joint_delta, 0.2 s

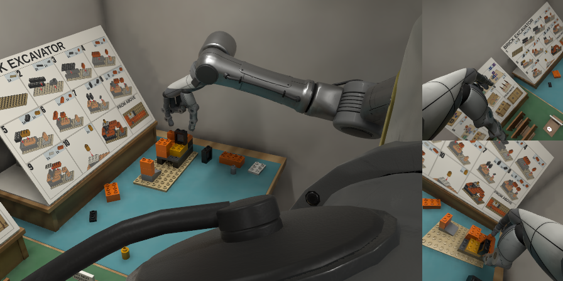R joints 33 43 -22 91 41 -71 19, 726 -367 112, -2 -1 -100, 99 16 -2, 29, tips 13 19 134, 16 82 136, 7 46 74, -11 44 64. L joints 58 49 -32 129 53 -110 67, 607 185 370, 0 0 -100, -100 0 0, 104, tips 9 10 133, 25 -112 135, 6 -113 135, -11 -113 131. Torso joints 732. Base. Camera 87 282 581, 55 -67 -50, -77 -63 0

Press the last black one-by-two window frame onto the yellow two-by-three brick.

R483486510524426476596504t499498500i500503500m500500505r500499506 B500500500
